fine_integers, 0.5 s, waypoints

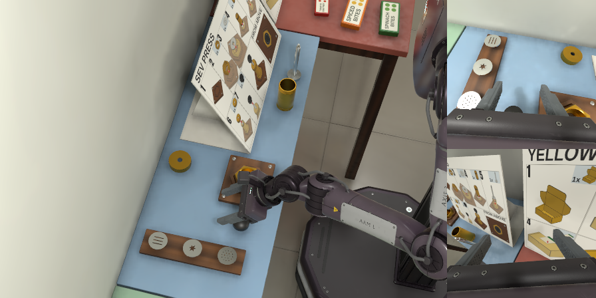R 462 -482 208, 54 54 -65, 52 -82 -25, 110. L 474 248 78, 69 6 -72, 9 -100 0, 66. Camera 329 955 1500, 11 -52 -85, -97 -22 1
46177,-48225,20836,-24435,-5582,-9835,11000,47392,24849,7813,-28810,-1286,-11666,6639

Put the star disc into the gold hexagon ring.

46142,-48251,20812,-24441,-5562,-9821,11000,50495,34098,7509,-28476,-2372,-11515,6639
